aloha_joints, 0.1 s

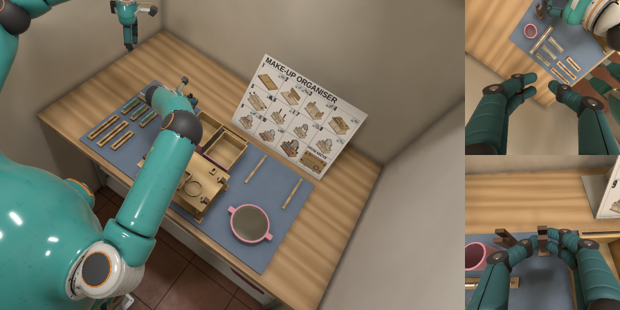R joints 135 21 -125 77 -111 45 14, 686 41 99, 73 1 -68, 1 -100 0, 6, tips 0 -11 145, 12 12 146, -12 12 147. L joints 133 55 -83 61 -70 108 -104, 581 201 325, 0 1 -100, -78 -63 0, 16, tips 0 17 145, 12 -16 146, -12 -16 146. Torso joints 421. Base. Camera 21 -417 1020, 52 17 -84, 55 -81 17
[2.320, 0.965, -1.441, 1.060, -1.227, 1.887, -1.817, 0.13, 0.000, 0.017, 0.145, 0.012, -0.016, 0.146, -0.012, -0.016, 0.146, 2.362, 0.370, -2.178, 1.344, -1.931, 0.784, 0.239, 0.05, 0.000, -0.011, 0.145, 0.012, 0.012, 0.146, -0.012, 0.012, 0.147, 0.421, 0.000, 0.000, 0.000]

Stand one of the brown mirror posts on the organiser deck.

[2.320, 0.965, -1.441, 1.060, -1.227, 1.887, -1.817, 0.13, 0.000, 0.016, 0.145, 0.012, -0.015, 0.146, -0.012, -0.016, 0.146, 2.387, 0.388, -2.164, 1.352, -1.899, 0.794, 0.204, 0.00, 0.000, 0.009, 0.135, 0.012, -0.003, 0.140, -0.012, -0.004, 0.139, 0.421, 0.000, 0.000, 0.000]
